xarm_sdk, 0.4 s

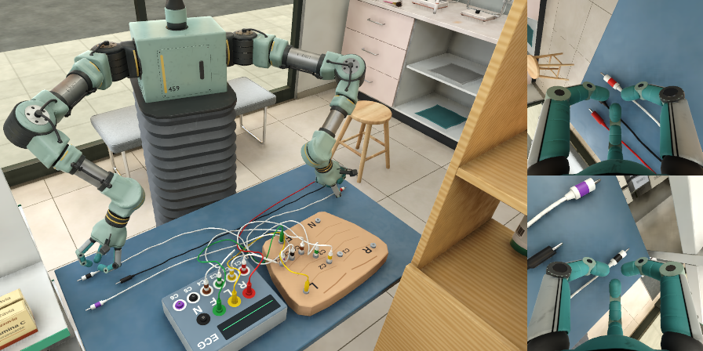R 471 -371 33, 13 -53 -84, -73 -62 27, 20, tips 0 -18 133, 16 9 133, -16 9 133. L 391 444 34, -14 53 -84, 95 -18 -27, 20, tips 0 18 132, 15 -9 132, -15 -9 133. Base. Camera 1313 -240 929, -73 32 -61, 37 93 4
right.set_servo_cartesian([471.3, -370.9, 32.6, 161.9, -28.2, -41.0])
right.set_gripper_position(119)
right.move_thumb(0.0, -17.7, 132.5)
right.move_index(15.7, 9.1, 132.7)
right.move_middle(-15.6, 9.1, 132.8)
left.set_servo_cartesian([390.6, 444.1, 33.9, -162.0, -28.3, 70.7])
left.set_gripper_position(118)
left.move_thumb(0.0, 18.1, 132.5)
left.move_index(15.5, -8.9, 132.3)
left.move_middle(-15.4, -8.5, 132.8)
base.move(0.0, 0.0, 0.0)

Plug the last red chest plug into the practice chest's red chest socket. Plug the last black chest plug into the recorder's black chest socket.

right.set_servo_cartesian([473.6, -369.7, 31.7, 161.9, -28.2, -41.1])
right.set_gripper_position(121)
right.move_thumb(0.0, -17.9, 132.8)
right.move_index(15.5, 8.7, 132.8)
right.move_middle(-16.0, 8.7, 132.2)
left.set_servo_cartesian([391.5, 444.8, 33.2, -162.1, -28.2, 70.8])
left.set_gripper_position(120)
left.move_thumb(0.0, 18.4, 132.9)
left.move_index(15.3, -8.9, 132.6)
left.move_middle(-15.2, -8.6, 132.9)
base.move(0.0, -0.1, 0.0)
